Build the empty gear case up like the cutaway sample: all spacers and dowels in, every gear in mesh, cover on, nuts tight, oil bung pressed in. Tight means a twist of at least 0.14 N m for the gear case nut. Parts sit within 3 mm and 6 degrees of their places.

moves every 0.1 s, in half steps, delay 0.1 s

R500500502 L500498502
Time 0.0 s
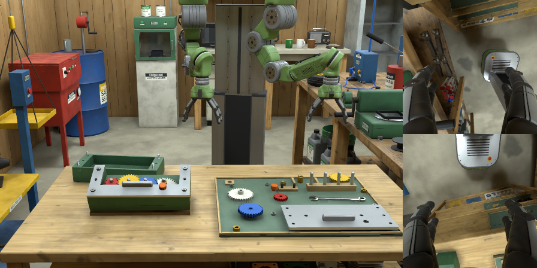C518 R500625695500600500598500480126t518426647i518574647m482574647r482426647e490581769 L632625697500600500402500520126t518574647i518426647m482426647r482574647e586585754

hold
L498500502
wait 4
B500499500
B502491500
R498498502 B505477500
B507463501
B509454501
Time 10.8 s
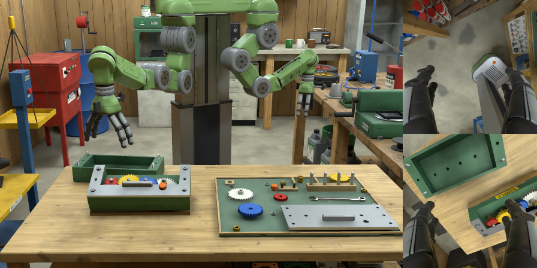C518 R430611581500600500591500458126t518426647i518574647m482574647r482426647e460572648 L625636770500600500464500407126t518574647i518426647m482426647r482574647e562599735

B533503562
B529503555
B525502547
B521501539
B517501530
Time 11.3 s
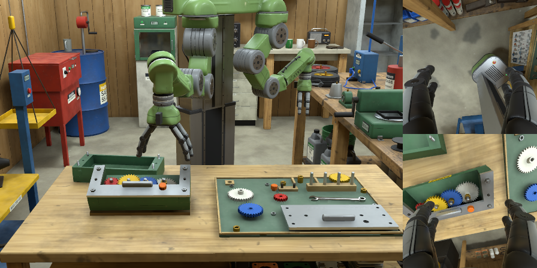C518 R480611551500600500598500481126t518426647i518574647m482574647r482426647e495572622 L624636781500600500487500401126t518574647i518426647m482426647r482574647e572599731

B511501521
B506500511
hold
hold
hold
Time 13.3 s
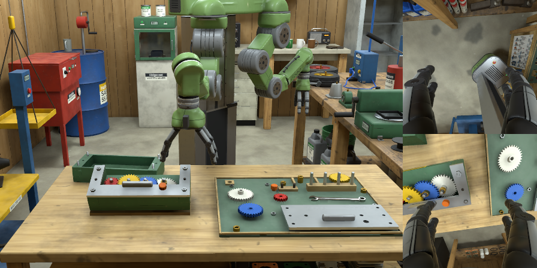C518 R492611546500600500599500487126t518426647i518574647m482574647r482426647e501572618 L623636783500600500493500400126t518574647i518426647m482426647r482574647e574599731

hold
hold
hold
hold
hold
R525498508500496500500t500502500i500499500m500499500r500501500
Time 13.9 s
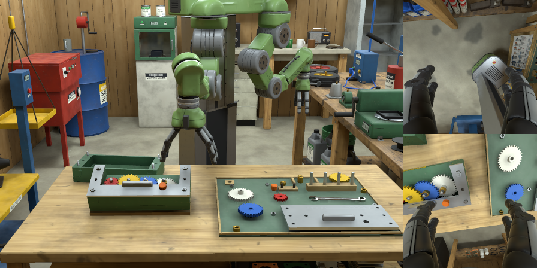C518 R492611546500600500599500487126t518426647i518574647m482574647r482426647e501572618 L623636783500600500493500400126t518574647i518426647m482426647r482574647e573599731

R553498514500490500500t500507500i500493500m500493500r500507500
R577498518500486500500t500512500i500488500m500488500r500512500
R592500521500484500500t500511500i500489500m500489500r500511500
R596500522500484500500t500508499i500490499m500490499r500510499
R596502522500484500500t500506500i500489500m500489500r500511500
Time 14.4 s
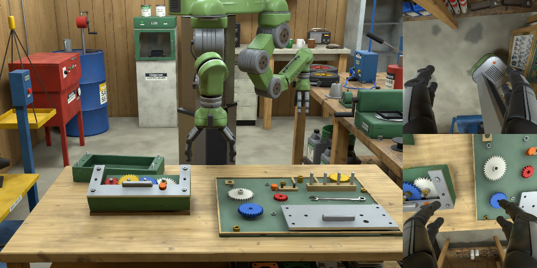C518 R510611550500600500600500498106t518439647i518561647m482561647r482439647e507573622 L623636784500600500493500400126t518574647i518426647m482426647r482574647e573599731

R596504524500484498500t500505500i500489500m500489500r500511500
R597504526500484498500t500506500i500488500m500488500r500512500
R595504528500484500500t500507500i500489500m500489500r500511500
R592508533502486500500t500508500i500489500m500489500r500512500
R589510538501486498500t500508500i500488500m500488500r500512500
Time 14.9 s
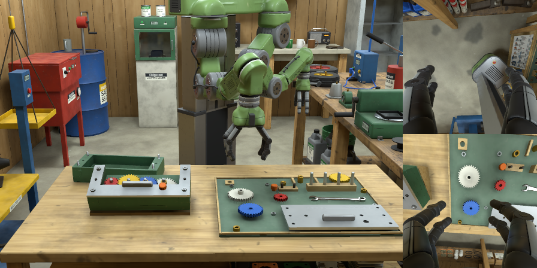C518 R537613556499600500599501513079t518449647i518544647m482544647r482456647e517575626 L623636784500600500493500400126t518574647i518426647m482426647r482574647e573599731

R588510542500486498500t500509500i500488500m500488500r500512500
R586510549500484498500t500509500i500488500m500488500r500512500
R583512554500484498500t500509500i500488500m500488500r500512500
R581514554500484498500t500512500i500487500m500487500r500513500
R580516557502486500500t500512500i500494500m500494500r500506500e526510521
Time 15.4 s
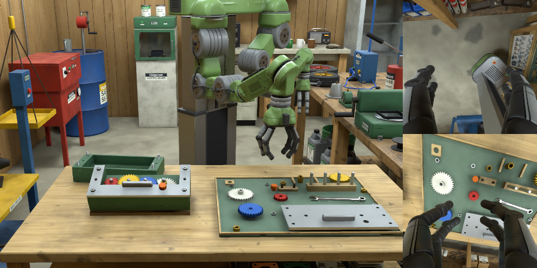C518 R564617570499600499596501528043t518465647i518524647m482524647r482476647e527580632 L623636784500600500493500400126t518574647i518426647m482426647r482574647e573599731

R578516557502484500500t500512500i500494500m500494500r500506500e526506521
R573516554500484498500t500512500
R560514543500488498500t500509497i500483494m500483494r500517494
R543508533501492498500t500501500i500499500m500499500r500501500
R523504517501494498500t500503499i500496499m500496499r500503499
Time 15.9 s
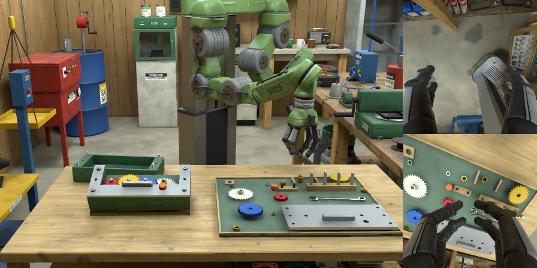C518 R581621582499600500592501539015t518482645i518512644m482512644r482488644e532582636 L623636784500600500493500400126t518574647i518426647m482426647r482574647e573599731

Rt500501501i500507502m500507502r500493502
R498498500500500500500
R496498501t500500501i500504501m500504501r500496501
hold
hold
hold
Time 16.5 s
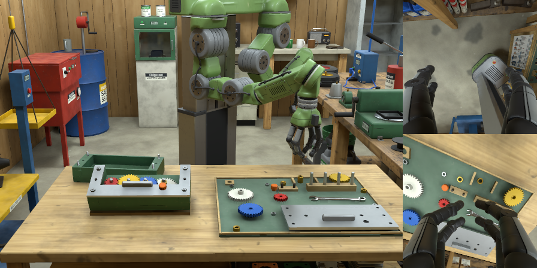C518 R583621583500600500591500541020t518482647i518518646m482518646r482482646e533583636 L623636784500600500493500400126t518574647i518426647m482426647r482574647e573599731

R498500500
R496500499
hold
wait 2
R521514493e514500490
R541530482e528504479
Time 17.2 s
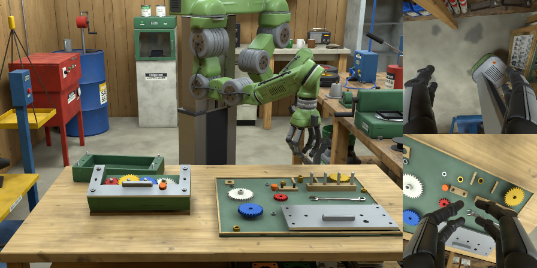C518 R583621583500600500591500541020t518482647i518518646m482518646r482482646e533583636 L623636784500600500493500400126t518574647i518426647m482426647r482574647e574599731

R546536479500500498500
R541532482
R522518490
hold
R499498502
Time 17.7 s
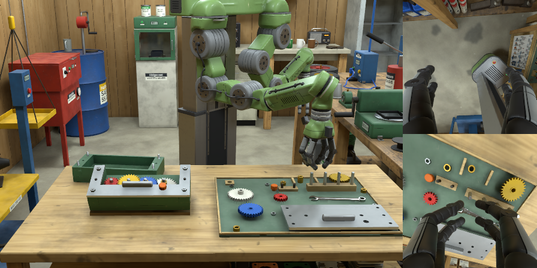C518 R593629578499600500591500541020t518482647i518518646m482518646r482482646e540585631 L623636783500600500493500400126t518574647i518426647m482426647r482574647e574599731

hold
R498502500
R498518500
R498534500
R498536500
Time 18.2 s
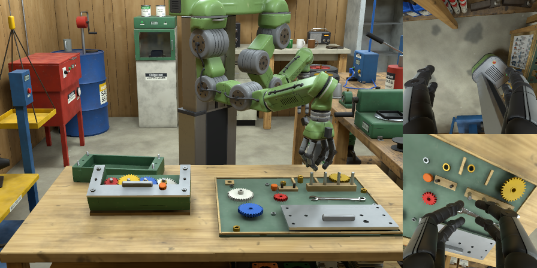C518 R593632578500600500591500541020t518482647i518518646m482518646r482482646e540588632 L623636784500600500493500400126t518574647i518426647m482426647r482574647e574599731

R499530502t500503500i500498500m500498500r500502500
R497524503t500505500i500495500m500495500r500504500
R499516502t500505500r500505500
R498508500t500505500i500495500m500495500r500505500
Ri500496500m500496500r500505500
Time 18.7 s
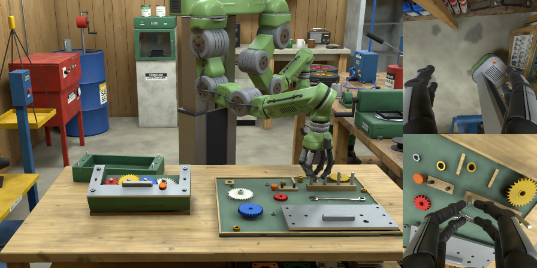C518 R593639578500600500591500541011t518487647i518514646m482514646r482486646e539591632 L623636784500600500493500400126t518574647i518426647m482426647r482574647e574599731

Rt500504498i500494498m500495498r500505498
Rt500508496i500488495m500488495r500511495
Rt500513494i500481491m500483492r500516492
R498496500m500486493
R498488500t500513495m500487494r500513494
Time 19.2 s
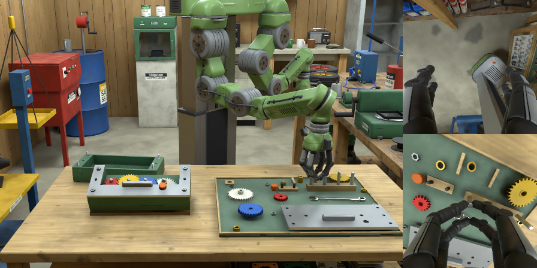C518 R593639578500600500591500541005t518490646i518511646m482506644r482494644e539592632 L623636784500600500493500400126t518574647i518426647m482426647r482574647e574599731

R498478500t500513494i500481491
R499474502
R499474502
R498470500
R498466500
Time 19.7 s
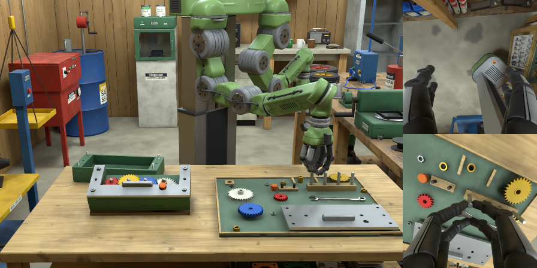C518 R593633578500600500591500541004t518490646i518511646m482505644r482494644e540588632 L623636784500600500493500400126t518574647i518426647m482426647r482574647e574599731

R498476500
hold
hold
hold
B496501501
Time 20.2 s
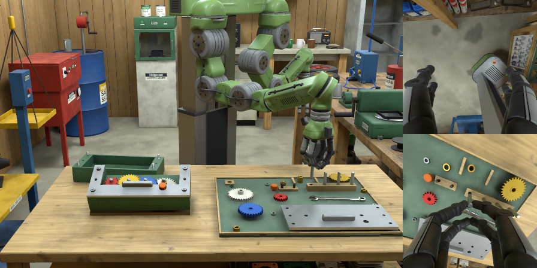C518 R593629578500600500591500541004t518490646i518511646m482505644r482494644e540586631 L623636784500600500493500400126t518574647i518426647m482426647r482574647e574599731

B484505503
B472508505
B467509507
B472508506
B485505503
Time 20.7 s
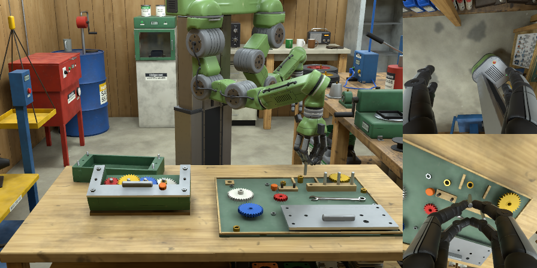C518 R589629591500600500591500542004t518490646i518511646m482505644r482494644e536586641 L616636796500600500494500400126t518574647i518426647m482426647r482574647e568599740

hold
hold
hold
hold
hold
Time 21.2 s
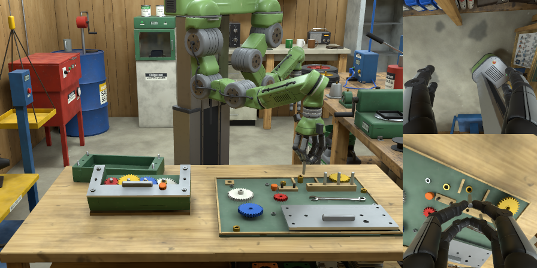C518 R589631590500600501591500543004t518490646i518511646m482505644r482494644e535586644 L616636796499600501494501400126t518574647i518426647m482426647r482574647e566599744

hold
hold
hold
hold
R477490487
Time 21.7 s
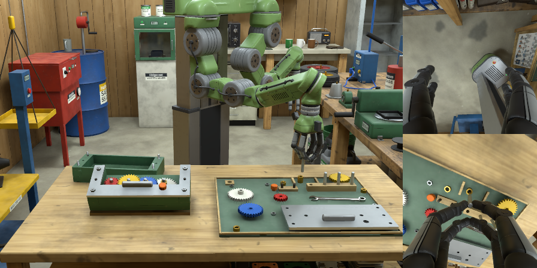C518 R588629593500600500590500543004t518490646i518511646m482505644r482494644e535586644 L615636798500600500495500400126t518574647i518426647m482426647r482574647e566599744

R448474477
R424464470
R412462462500498500500
R406462455 L497498503
R408464453
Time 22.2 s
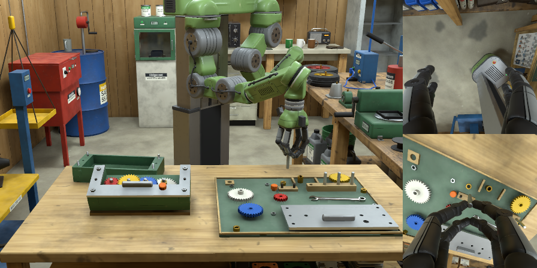C518 R569621583501600500590499543004t518490646i518511646m482505644r482494644e525581643 L615636798500600500494500400126t518574647i518426647m482426647r482574647e566599744

R408468453
R408470453
R406472453500498502500
R404472456 L498500502
R403472458
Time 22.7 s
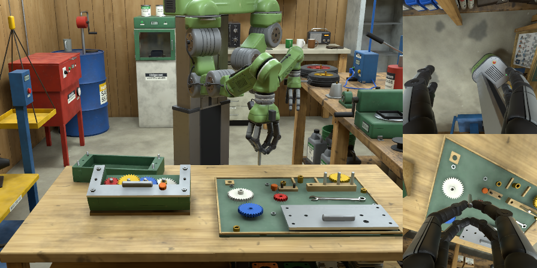C518 R546614571501600500590499544004t518490646i518511646m482505644r482494644e518576639 L615636798500600500494500400126t518574647i518426647m482426647r482574647e566599744

R403476460
R402478462e468486474
R400478467e466490477
R397478472
R397480478
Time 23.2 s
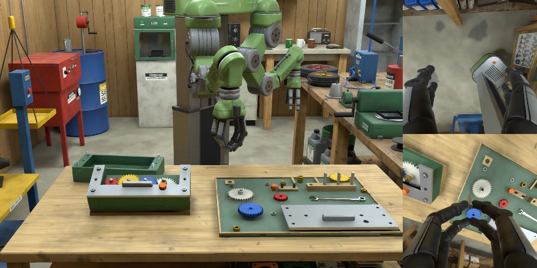C518 R519608561501600500590499544004t518490646i518511646m482505644r482494644e509571633 L615636798500600500494500400126t518574647i518426647m482426647r482574647e566599744

R394482485
R393484491e461490488
R395490499e460496495
R393494507498498502500e459498499
R393496516e460502505
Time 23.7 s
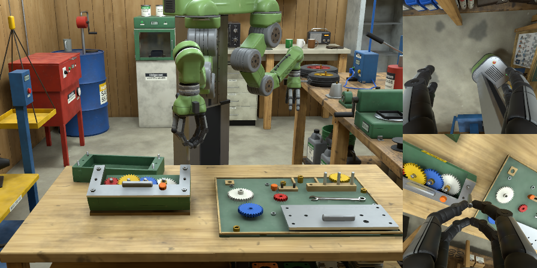C518 R486604558501600500589499545004t518490646i518511646m482505644r482494644e495567630 L615636798500600500494500400126t518574647i518426647m482426647r482574647e566599744

R394498521e459502507
R398500529e461500511
R399500535e462500513
R400498541e462502515
R404498548e463500518
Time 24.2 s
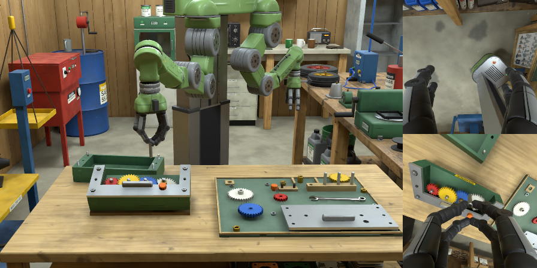C518 R461604565501600500589500545004t518490646i518511646m482505644r482494644e486567633 L615636798500600500494500400126t518574647i518426647m482426647r482574647e566599744

R407500553e466500524
R411502559500498502500e466506524
R414508564e469510525
R419516567e472514529 Le500498500
R423518570
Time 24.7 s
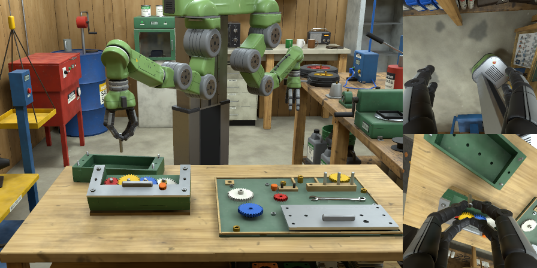C518 R435606580500600500589500546004t518490646i518511646m482505644r482494644e477569640 L615636798500600500495500400126t518574647i518426647m482426647r482574647e566599744

R426520574
R427524576
R429528577502498500500
R431528577
R434528572
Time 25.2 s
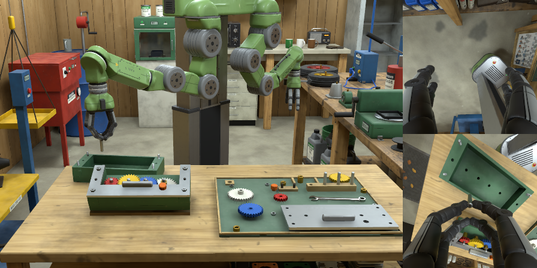C518 R415613601501600500588499547004t518490646i518511646m482505644r482494644e470573649 L615636798500600500494500400126t518574647i518426647m482426647r482574647e566599744

R447526559
R462520543
R480510523
hold
hold
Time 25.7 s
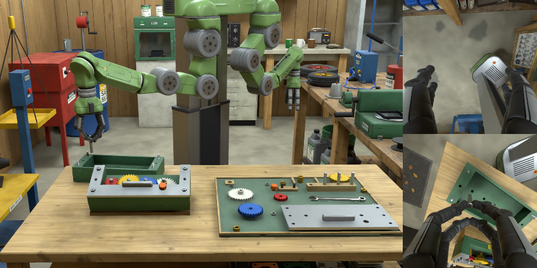C518 R404619612501600500588499547004t518490646i518511646m482505644r482494644e465577653 L614636798500600500494500400126t518574647i518426647m482426647r482574647e566599744

R502498502500500502500
hold
R502502502
R506522501
R510544500500498500500
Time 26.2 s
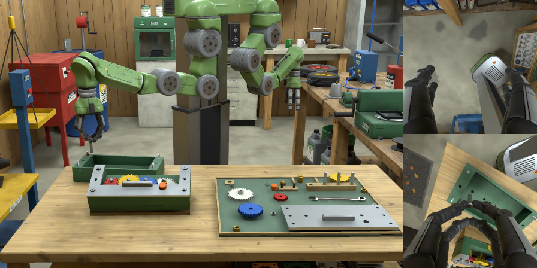C518 R404621613500600500588500547004t518490646i518511646m482505644r482494644e466578654 L615636798500600500494500400126t518574647i518426647m482426647r482574647e566599744

R512556499
R512556499500498500500
R510544500
R506532501
R502522502
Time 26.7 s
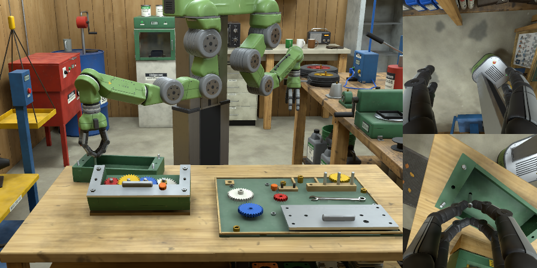C518 R407633612500600501588499548004t518490646i518511646m482505644r482494644e468586655 L615636798500600500494500400126t518574647i518426647m482426647r482574647e566599744

R502516502
R500514502
R502516502
R502516502
R502512502
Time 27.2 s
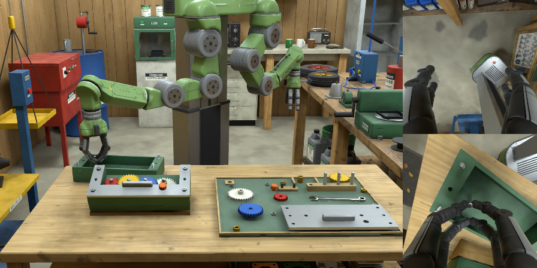C518 R407639612500600500588499548004t518490646i518511646m482505644r482494644e469590655 L615636798500600500494500400126t518574647i518426647m482426647r482574647e566599744

R500506502498500502500
hold
hold
hold
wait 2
R502498500
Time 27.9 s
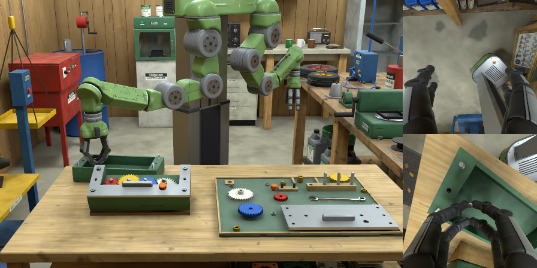C518 R407640612499600500588501548004t518491646i518511646m482505644r482494644e470591655 L615636798500600500494500400126t518574647i518426647m482426647r482574647e566599744

hold
R502498502
hold
hold
hold
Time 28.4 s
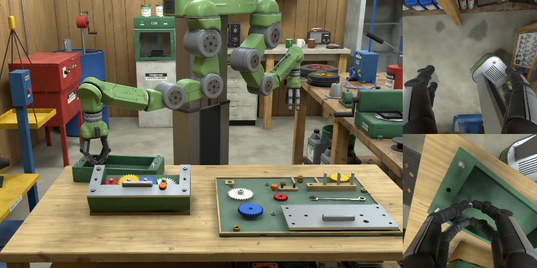C518 R407640612499600500588501548004t518491646i518511646m482505644r482494644e470591655 L615636798500600500494500400126t518574647i518426647m482426647r482574647e566599744

Rt500506497i500490496m500493497r500507497
R502496500t501500500i500499500m500499500r500501500
Rt500499500i500501500m500501500r500499500
Rt500499500i500502500m500502500r500499500
Rt500498499i500502499m500502499r500498499
R502494502t500498500i500502500m500502500r500497500
